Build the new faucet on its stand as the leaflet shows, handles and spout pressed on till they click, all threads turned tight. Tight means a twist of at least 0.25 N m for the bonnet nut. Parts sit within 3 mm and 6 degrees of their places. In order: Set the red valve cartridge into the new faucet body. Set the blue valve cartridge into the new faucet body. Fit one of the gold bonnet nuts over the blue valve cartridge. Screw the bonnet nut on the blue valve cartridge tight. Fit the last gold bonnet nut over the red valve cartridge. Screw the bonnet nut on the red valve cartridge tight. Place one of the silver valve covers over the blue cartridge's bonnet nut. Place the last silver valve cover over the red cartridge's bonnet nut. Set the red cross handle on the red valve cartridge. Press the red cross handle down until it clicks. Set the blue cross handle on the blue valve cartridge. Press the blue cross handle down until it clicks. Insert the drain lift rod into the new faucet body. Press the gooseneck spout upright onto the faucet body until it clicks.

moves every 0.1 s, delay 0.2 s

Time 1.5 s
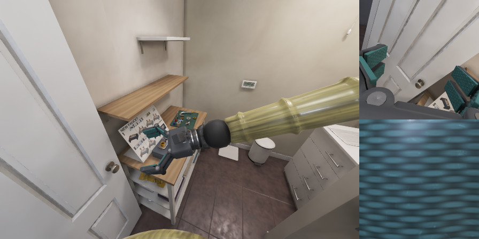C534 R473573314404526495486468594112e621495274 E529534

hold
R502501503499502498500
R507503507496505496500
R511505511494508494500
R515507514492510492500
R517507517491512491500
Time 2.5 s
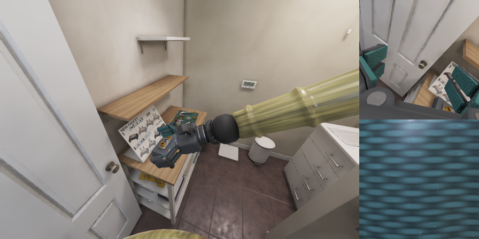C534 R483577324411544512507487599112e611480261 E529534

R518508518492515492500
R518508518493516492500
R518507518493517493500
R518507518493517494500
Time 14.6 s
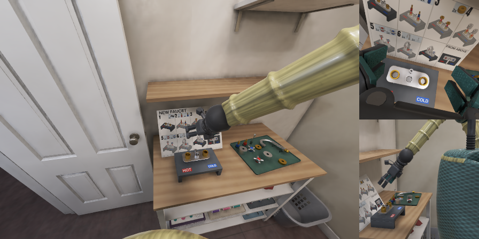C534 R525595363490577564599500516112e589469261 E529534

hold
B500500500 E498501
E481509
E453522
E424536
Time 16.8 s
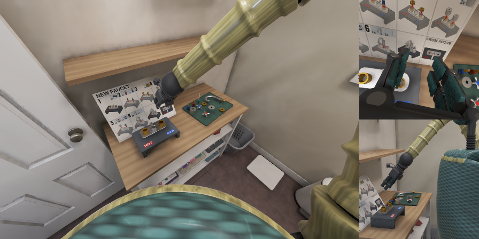C546 R478598380469577556588500548034e573472308 E503546

R534519538501508500500
R534519538501508500500
R534519538501507500500
R534519538501507499500
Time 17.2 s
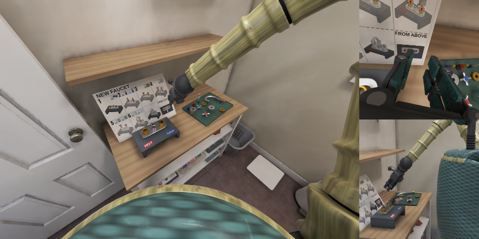C546 R494608399476577560593500537030e580482318 E503546

R533519538501507499500
R533519538501507500500e509519515
R533519538501507500500e509520515
R533518537501507500500e510521515
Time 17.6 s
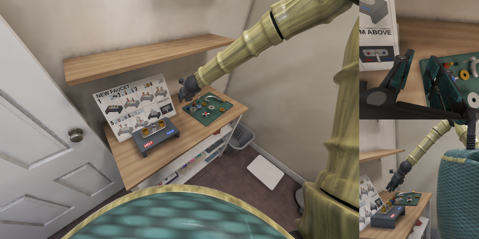C546 R509616416483576562596500527030e585490325 E503546

R533518536501507500500e509522515
R530517534501507500500e508521514
R523514526501506500500e506518511
R515511517e505513508
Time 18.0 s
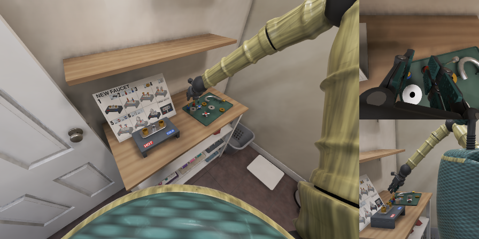C546 R523624432489576564599500517030e589499331 E503546

R507506508501502500500e503508505
Re501502501
hold
hold
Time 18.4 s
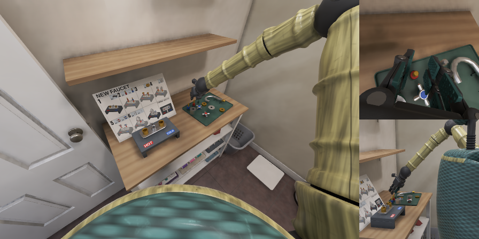C546 R527627437491575565599500513030e590503333 E503546

hold
hold
R500503501
R500508503501499500500
R500513503
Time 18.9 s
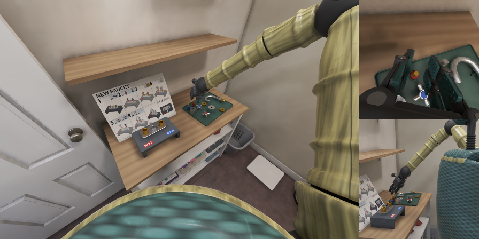C546 R527627437491575565599500513030e590503334 E503546

R500515501
R499514500
R499512500
R500507500
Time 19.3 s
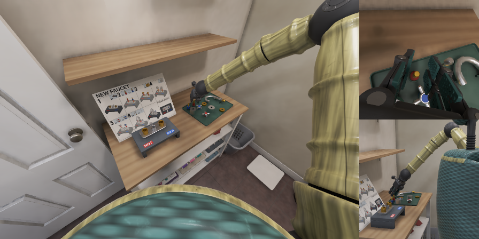C546 R527633437491575566599500514030e592509336 E503546

hold
hold
hold
hold
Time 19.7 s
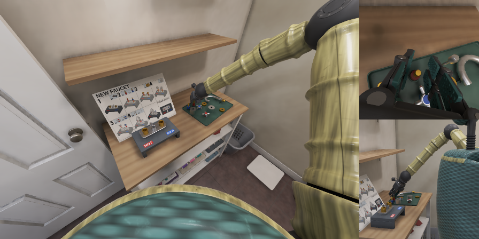C546 R527635437491575566599500514030e593510337 E503546

hold
R500500500500500500477
hold
hold
hold
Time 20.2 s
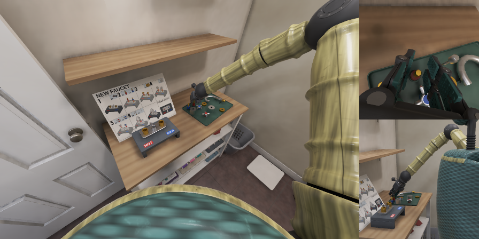C546 R527635438491575566599500514011e593510337 E503546

hold
R499499500500500500496
R499493500
R500481500
R497468496
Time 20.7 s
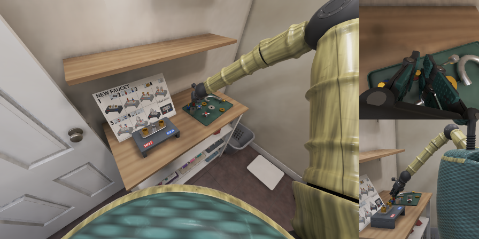C546 R527635437491575566599500514010e593510337 E503546

R492459491499498500500e483462479
R482462481499496499500
R471472470499494499500
R465482462499493500500
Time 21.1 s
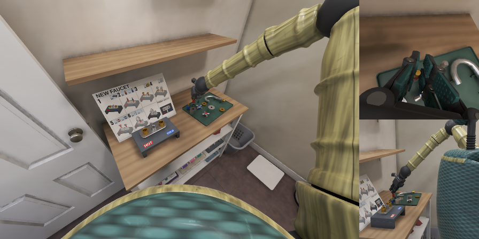C546 R525621435489575566599500516010e588496329 E503546

R464485461499493500500
R464485460499492500500
R462485459499492500500e488481486
R462486460499492500500e487482487
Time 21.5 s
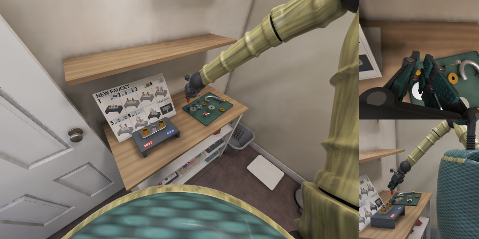C546 R512614421484575564597500525010e585490324 E503546

R462488460499492500500e487485489
R462490459499492501500e489487490
R462491459500492501500
R462492459500491500500
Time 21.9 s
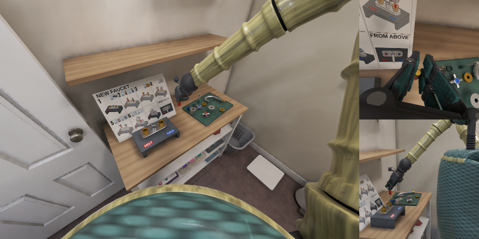C546 R494608401476576560593499537010e579481318 E503546

R462494459499491500500
R461495459500492500500
R461497459500492501500
R462498459500492501500e484497499
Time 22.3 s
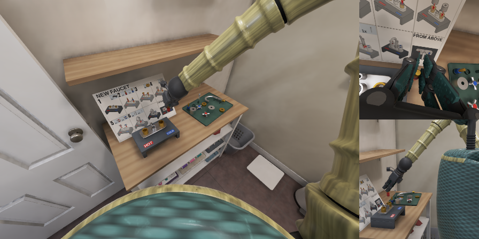C546 R478605383469576557588500548010e574478315 E503546

R462499459500491501500e481497499
R462499459500491501500
R463500460500492501500
R472505469500494501500
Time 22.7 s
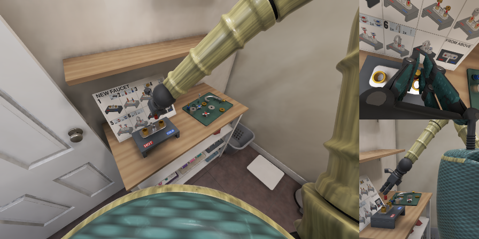C546 R462604365462576553581500559010e565477315 E503546

R483514481500496501500
R493514493500498501500
R498508498
hold
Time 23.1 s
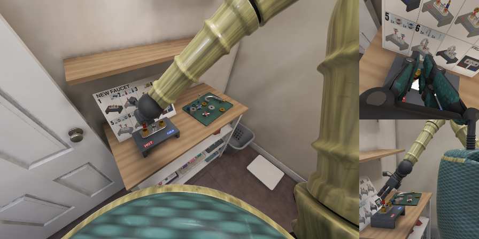C546 R452608354457575551576500564010e561481320 E503546

hold
hold
R501503501
R501505501
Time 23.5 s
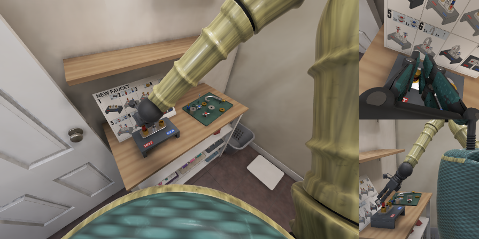C546 R451608354457575550576500565010e561482321 E503546

R501506500
R500507500
R500510500
R500513500
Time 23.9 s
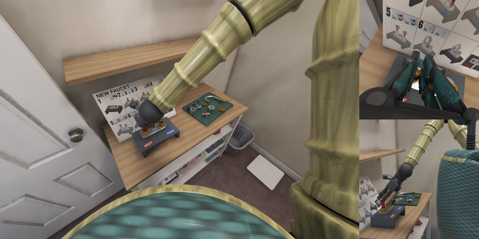C546 R452611354457575550576500565010e561484323 E503546

R500513499e496509509
R500510499e495507506
R499506499e498504504
Re499502502
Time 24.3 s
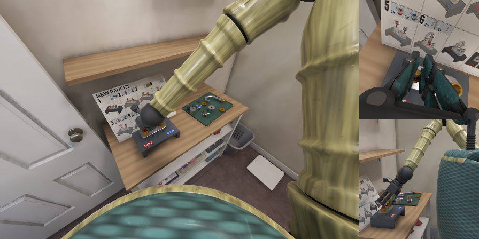C546 R452616354457575550576500565010e560488327 E503546

R500500500500500500500
hold
R500500500500500500519
hold
hold
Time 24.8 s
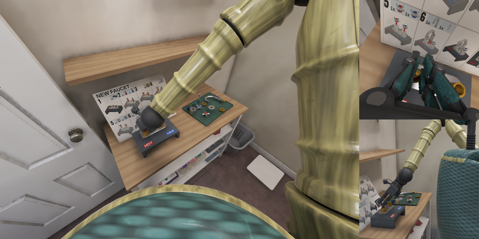C546 R452617354457575551576500565010e560488328 E503546

hold
hold
hold
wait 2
R500497500
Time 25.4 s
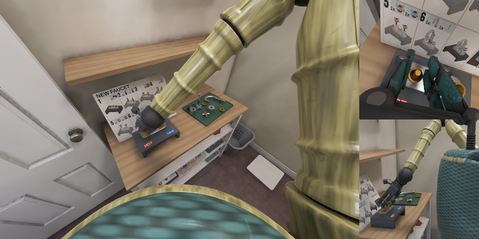C546 R452617354457575551576500565030e560488328 E503546

R500488500
R500478500
R502471503
R507471508500502500500
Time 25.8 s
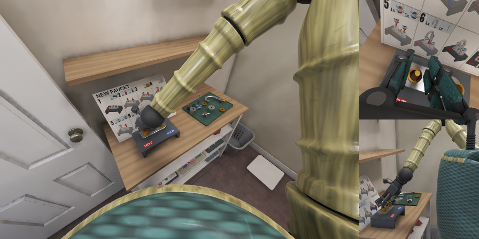C546 R452615354457575551576500565030e560487326 E503546

R519486521500504499500
R530503534499507499500
R535513541499508500500
R536514541499508500500e519511509
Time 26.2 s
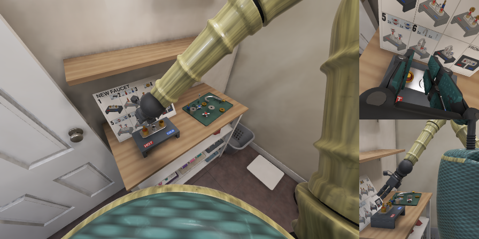C546 R457605361460575552579499562030e566479318 E503546

R536512540500508499500
R534512539500508499500
R535513540500508499500
R536514540500508499500
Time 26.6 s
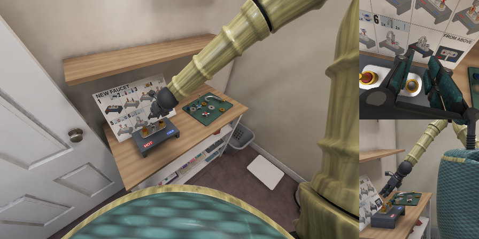C546 R472611378466576555586500552030e574484322 E503546

R535513539501508500500
R534512539501508500500e512513508
R535513540500509499500e508511507
R535512540500509499500e509512508
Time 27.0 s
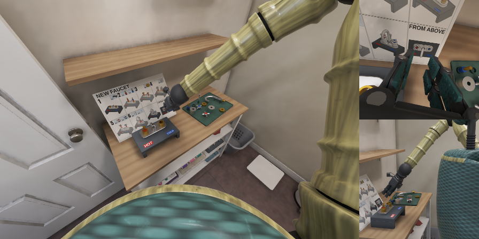C546 R488616395473576559591500542030e581490326 E503546

R535512539501508500500e510514509
R536512539501508500500e509514509
R534512538501508500500e508515510
R530511536501507500500
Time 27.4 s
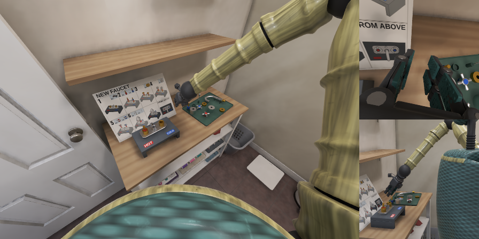C546 R503622413480576562595500530030e585495329 E503546

R524511527501506500500
R516508518501504500500
R508504508
hold
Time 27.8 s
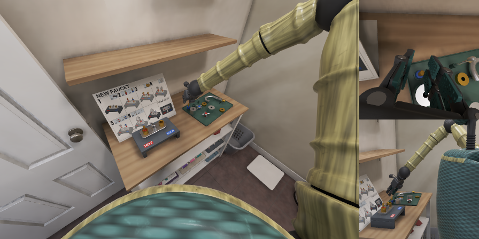C546 R514626425486576564598500521030e587500332 E503546

hold
hold
R500500500
hold
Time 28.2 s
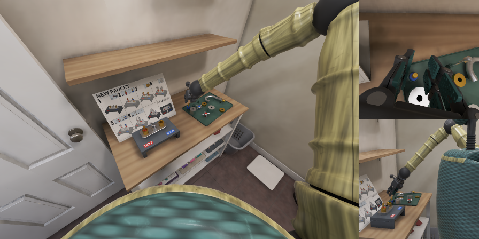C546 R516627428487575565598500520030e588502333 E503546

R500505500
R499514500500501499500
R499520500
R499519500
R500512500
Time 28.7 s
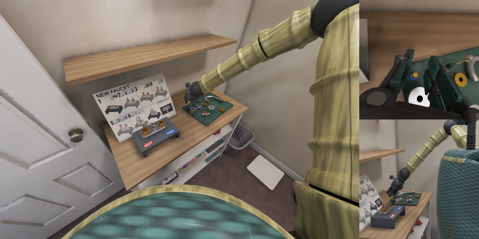C546 R516631428488575565598499519030e588506336 E503546

R500505499
hold
hold
hold
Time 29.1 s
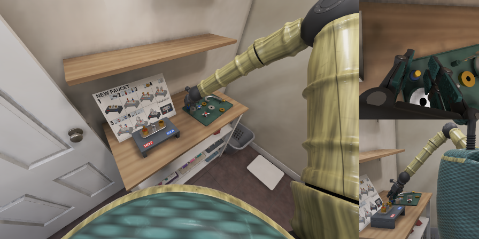C546 R516636428488575565598499519030e589509337 E503546

R500500500500500500477
hold
hold
hold
R500498499
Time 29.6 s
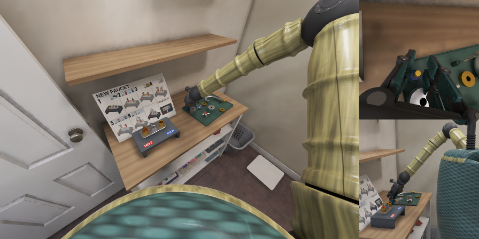C546 R516636428488575565598499519011e589509337 E503546

R500489500
R498479499500500500496
R492472490500498500500e492475485
R485472479500496500500e492473483
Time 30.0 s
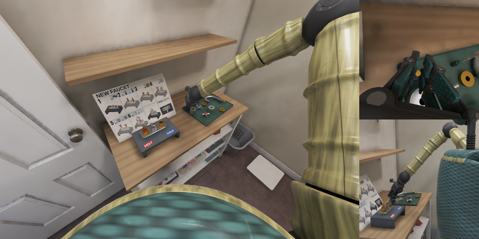C546 R516633428488575565598499519010e588505335 E503546

R477478470499495500500
R472484464499494500500
R470487461499493500500
R471488461500493500500
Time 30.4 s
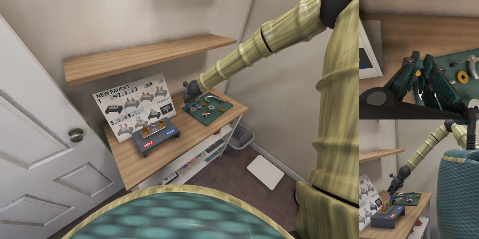C546 R509622418484576564597500525010e586495329 E503546

R470487461500493500500
R470488461499493500500e491486490
R470487460499493500500e489485489
R469487460500493501500e489486490
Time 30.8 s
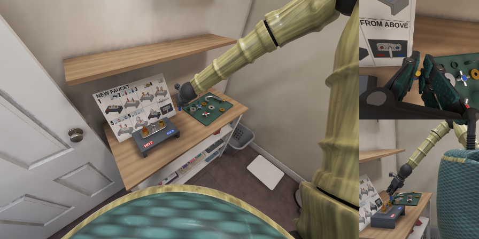C546 R498618403479575562594499534010e584491326 E503546

R470487461500493501500e489487490
R470488461500493500500
R471488462500494500500
R473489466500494501500
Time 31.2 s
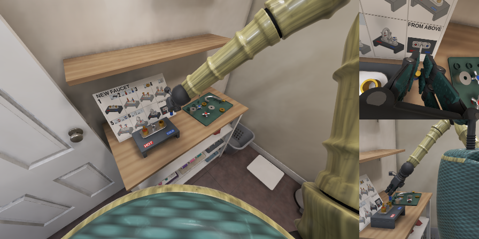C546 R483612384471575559590500544010e578484320 E503546

R480494474499495501500
R488499483499497500500
R494501492500498500500
hold
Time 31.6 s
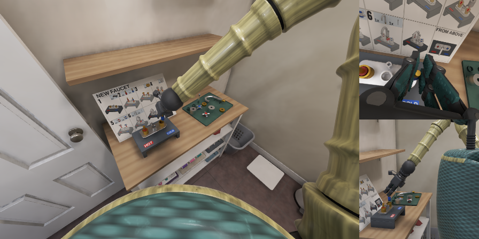C546 R473608370467575557586500551010e574481318 E503546

hold
hold
R499503501
R499505501
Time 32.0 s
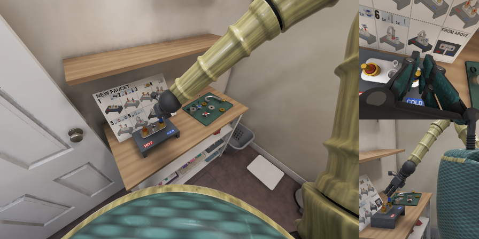C546 R472609369466575556586500552010e575481319 E503546

R499507501
R500507500
R500510500
R500513500
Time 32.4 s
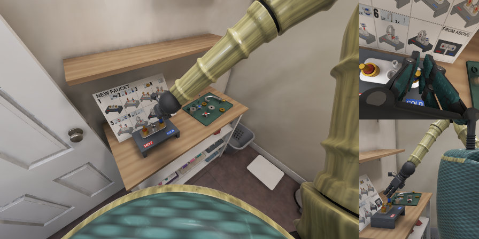C546 R472611369466575556586500552010e574484321 E503546

R500514500e499511511
R500511500e499509508
R499506499e500505505
Re500502502
